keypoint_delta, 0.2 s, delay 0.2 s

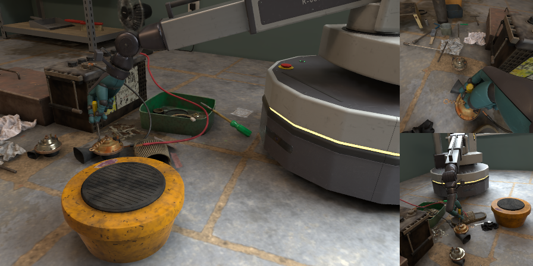R -279 387 844, 1 84 -54, -76 35 54, 0, tips 18 52 120, 28 59 122, 4 32 112, -8 29 64, -17 31 57. Camera 517, 1 45 89, 100 -3 0

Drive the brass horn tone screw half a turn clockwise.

R495502497513499502511499500t499507497i494487496m501511508r500500499l501500501
